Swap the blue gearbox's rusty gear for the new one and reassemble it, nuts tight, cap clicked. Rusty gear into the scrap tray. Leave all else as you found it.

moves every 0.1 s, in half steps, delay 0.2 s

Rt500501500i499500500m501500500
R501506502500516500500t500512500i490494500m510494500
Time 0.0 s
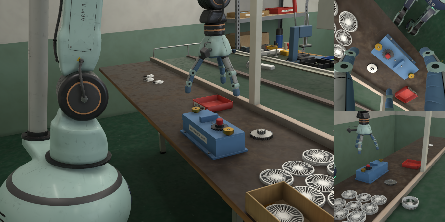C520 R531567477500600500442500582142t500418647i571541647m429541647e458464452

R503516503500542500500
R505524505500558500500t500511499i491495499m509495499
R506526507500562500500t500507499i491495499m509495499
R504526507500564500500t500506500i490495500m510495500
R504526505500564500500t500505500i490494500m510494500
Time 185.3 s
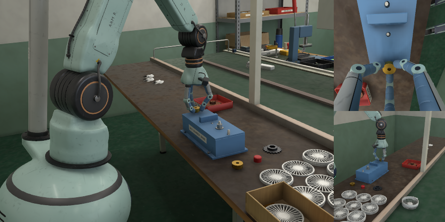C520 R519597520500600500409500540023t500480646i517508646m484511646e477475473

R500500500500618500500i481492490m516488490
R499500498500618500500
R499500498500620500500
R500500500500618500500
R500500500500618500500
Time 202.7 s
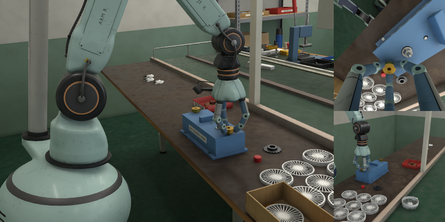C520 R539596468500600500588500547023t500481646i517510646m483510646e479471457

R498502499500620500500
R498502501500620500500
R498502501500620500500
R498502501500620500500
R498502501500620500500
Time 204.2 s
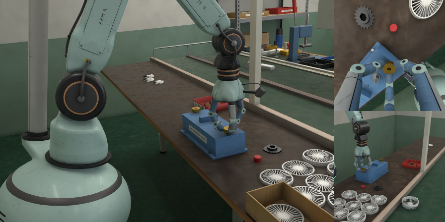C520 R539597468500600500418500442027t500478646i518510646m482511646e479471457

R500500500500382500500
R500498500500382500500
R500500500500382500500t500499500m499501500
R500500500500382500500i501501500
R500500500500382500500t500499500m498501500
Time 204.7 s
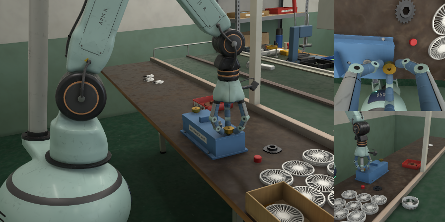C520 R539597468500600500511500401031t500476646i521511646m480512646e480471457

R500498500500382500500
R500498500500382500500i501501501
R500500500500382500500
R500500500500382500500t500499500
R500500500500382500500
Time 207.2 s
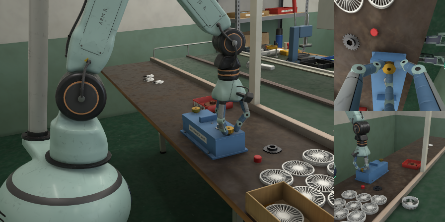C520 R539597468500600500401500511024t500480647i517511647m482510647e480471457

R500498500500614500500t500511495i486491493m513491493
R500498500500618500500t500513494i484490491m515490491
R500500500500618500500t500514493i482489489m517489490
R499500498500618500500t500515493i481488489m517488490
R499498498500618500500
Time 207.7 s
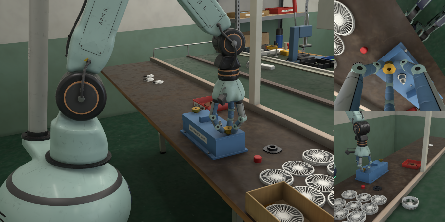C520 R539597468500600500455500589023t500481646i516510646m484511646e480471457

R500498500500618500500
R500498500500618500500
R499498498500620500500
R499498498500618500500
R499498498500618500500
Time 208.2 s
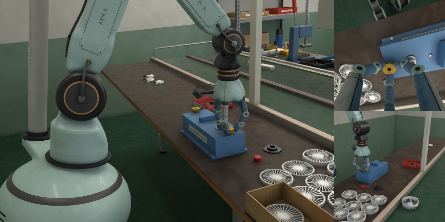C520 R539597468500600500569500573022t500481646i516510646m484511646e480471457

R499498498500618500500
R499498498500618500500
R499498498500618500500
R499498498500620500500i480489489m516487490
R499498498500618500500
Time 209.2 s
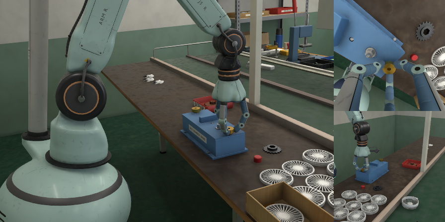C520 R539597468500600500527500404022t500480646i516510646m484510646e480471457

R500498500500618500500
R500498500500618500500t500512495i486492493m512490493
R500498500500618500500t500504498i495497498m504497498
R500498500500600500500t500499500i501500500m499501500
R500500500500520500500t500497500i503501500m498502500
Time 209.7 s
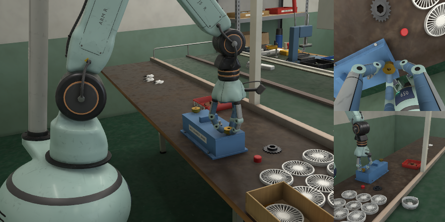C520 R539597468500600500420500440024t500480647i516510647m483511646e480471457

R500500500500432500500t500496500i504502500m497502500
R500500500500390500500
R500500500500382500500
R500500500500380500500t500499500i502501500m499500500
R500500500500382500500m499500500
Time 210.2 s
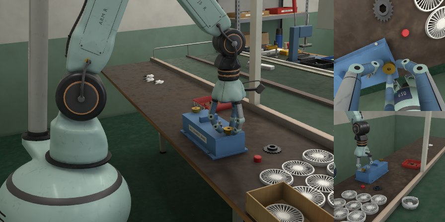C520 R539597468500600500467500406032t500476647i520512647m480513646e480471457

R500500500500382500500t500499500m499500500
R500500500500382500500m499500500
R500500500500382500500
R500500500500382500500
R500500500500382500500
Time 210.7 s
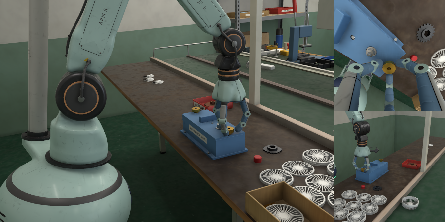C520 R539597468500600500570500429034t500475647i522513647m479513647e480471457

R500500500500384500500
R500500500500382500500
R500500500500382500500
R500500500500384500500
R500500500500382500500
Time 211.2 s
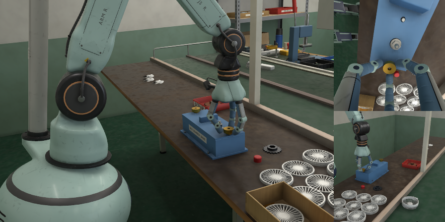C520 R539597468500600500595500531034t500475647i522513647m478513647e480471457

R500500500500382500500
R500500500500384500500
R500500500500384500500
R500500500500382500500
R500500500500382500500
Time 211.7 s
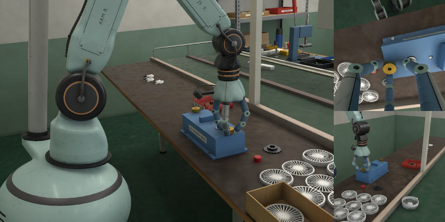C520 R539597468500600500515500599034t500475647i522513647m478513647e480471457

R500500500500382500500
R500500500500384500500
R500500500499384498500t500505500i495497500m504497500
R500500500499384498500
R500500500500390500500t500505500
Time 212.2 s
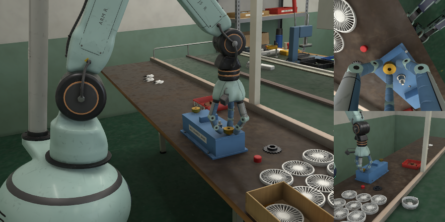C520 R539597468500600500419500558033t500475647i521513647m479512647e480471457

R500500500500432500500t500505500i495497500m501500500
R500500500500474500500t500501499i498498499m502500499
Rt500506497i491493495m509496496
Rt500512494i485490491m516491492
R500500500500510500500t500511495i486490492m514492493
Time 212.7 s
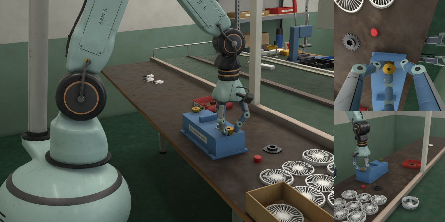C520 R539597468500600500400500508025t500479647i517511647m481510646e480471457

R500498500500550500500
R500498500500594500500i487491493m512493494
R500500500500614500500t500511495i486491492m512491493
R500500500500618500500t500513494i484490491m514490492
R502498499500618500500t500514494i482489490m516488491
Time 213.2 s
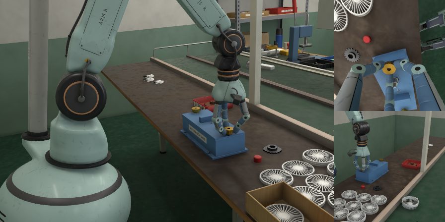C520 R539597468500600500421500562023t500480646i517510646m483511646e480471457

R502498499500618500500t500515493i481489489
R502498499500620500500
R499498498500618500500
R499498498500618500500
R499498498500618500500
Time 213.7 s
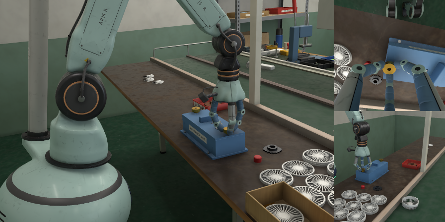C520 R539597468500600500530500595023t500481646i516510646m484511646e480471457

R501498498500618500500i481488489m515487491
R499498498500618500500
R499498498500620500500
R499500498500620500500
R499498498500616500500
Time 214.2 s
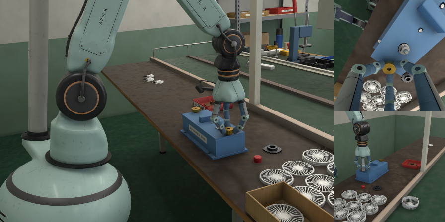C520 R539597468500600500597500525023t500481646i517510646m484510646e480471457

R499498498500616500500
R499500498500618500500
R499498498500618500500m514486491
R499498498500618500500
R498500499500618500500
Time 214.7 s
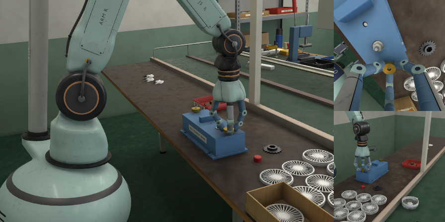C520 R539597468500600500566500425023t500481646i516510646m484510646e480471457

R498498499500618500500
R498498501500618500500
R498500501500618500500
R498498501500618500500t500511495i486491492m511490493
R500498500500618500500t500504499i495497498m504497498
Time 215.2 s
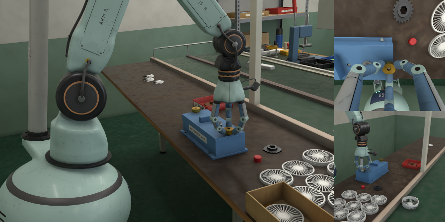C520 R539597468500600500463500407022t500480646i516510646m483509646e480471457

R500500500500604500500t500499500i501500500m499501500
R501498502500520500500t500497500i503502500m497501500
R501500502500432500500t500496500i503502500m497501500
R500500500499390498500
R500500500499382498500i503501500m498501500
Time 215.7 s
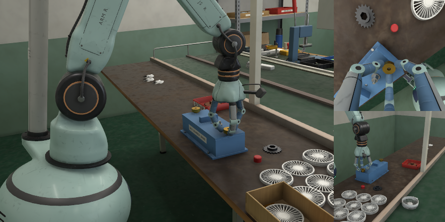C520 R539597468500600500430500429029t500477646i519512647m480511646e480471457

R500500500500382500500m499501500
R500500500500382500500m499501500
R500500500500380500500
R500500500500380500500t500499500m499501500
R500500500500382500500
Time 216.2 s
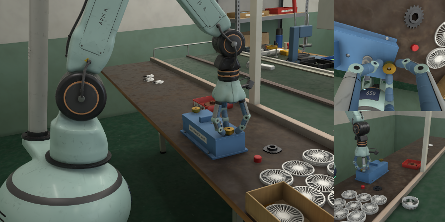C520 R539597468500600500533500406033t500475647i522513647m479512646e480471457

R500500500500382500500
R500500500500384500500
R500500500500382500500
R500500500500382500500
R500500500500382500500
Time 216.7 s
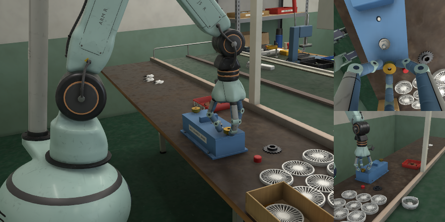C520 R539597468500600500600500498035t500474647i522513647m478513646e480471457

R500500500500382500500
R500500500500382500500
R500500500498382501500
R500500500498382501500
R500500500500382500500
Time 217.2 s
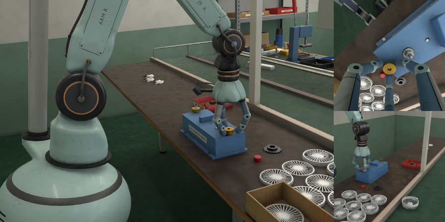C520 R539597468500600500546500589035t500474647i522513647m478513646e480471457

R500500500500384500500
R500500500500382500500
R500500500500382500500
R500500500500382500500
R500500500500382500500t500505500i496497500m504498500
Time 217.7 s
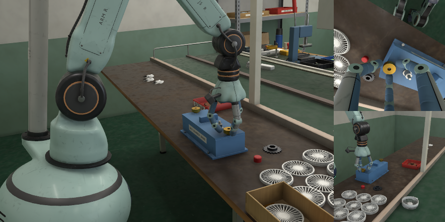C520 R539597468500600500451500587035t500474647i522513647m478513646e480471457

R500500500500382500500
R500500500500390500500t500505500i495497500
R500500500500430500500t500505500i495497500m504498500
Rt500501500i499500500m504498500
Rt500501499i498499499m501500500
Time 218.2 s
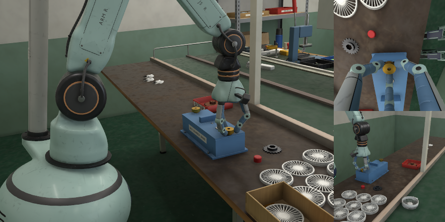C520 R539597468500600500401500510026t500479647i518511647m481511646e480471457

Rt500507497i491495496m507496497
R500500500500508500500t500512495i485491492m512493493
R500500500500548500500t500512495i485491492m513492493
R500500500500592500500
R500500500500614500500t500512495i484492492m513492493
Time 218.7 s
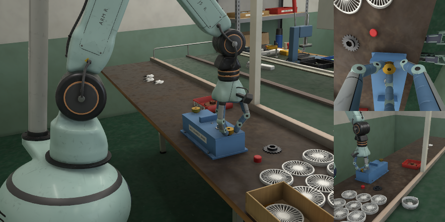C520 R539597468500600500403500524023t500481647i517509647m483510646e480471457

R500500500500618500500t500513494i483491491m515491492
R500500500500620500500t500514493i481490489m517489490
R500500500500618500500t500515493i480490489
R500500500500618500500
R500498500500618500500
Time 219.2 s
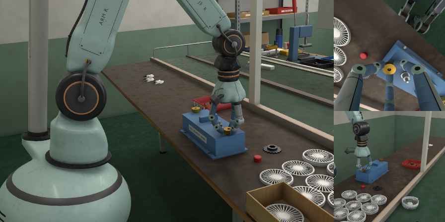C520 R539597468500600500476500597023t500481646i517509646m483511646e480471457

R502498499500618500500
R502500499500618500500
R502498499500618500500
R502498499500620500500
R502500499500618500500
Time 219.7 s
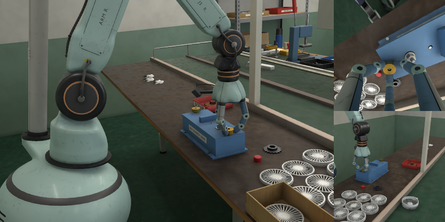C520 R539597468500600500576500565022t500481646i517509647m483511646e480471457

R501498498500616500500
R501498498500618500500i479491489m517488490
R499500498500618500500
R499500498500618500500
R499498498500618500500
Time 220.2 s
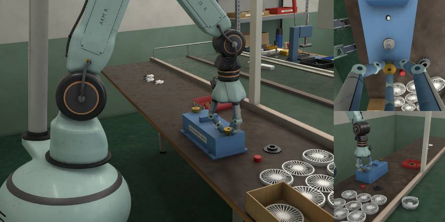C520 R539597468500600500592500461022t500481646i517509647m483510646e480471457

R499498498500620500500
R499500498500618500500
R499500498500620500500
R499498498500618500500
R498498499500618500500
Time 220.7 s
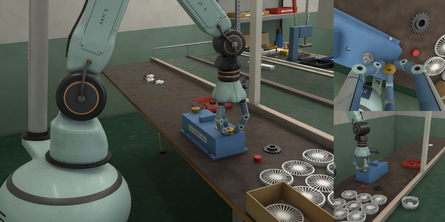C520 R540597468500600500495500400022t500481646i517509646m483510646e480471457

R498500499500618500500t500511495i484494492m513491492
R498500499500618500500t500504499i494498498m505497498
R498498501500602500500t500499500i501501500m499501500
R498498501498520501500t500497500i503502500m498502500
R500500500498432501500t500496500i504502500m496502500
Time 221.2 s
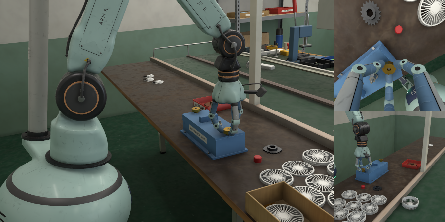C520 R539597468501600500415501447026t500479647i518510647m482511646e480471457

R500500500500390500500
R500500500500382500500t500498499i502501500m498501500
R500500500500382500500i501501500
R500500500500380500500t500499500
R500500500500382500500
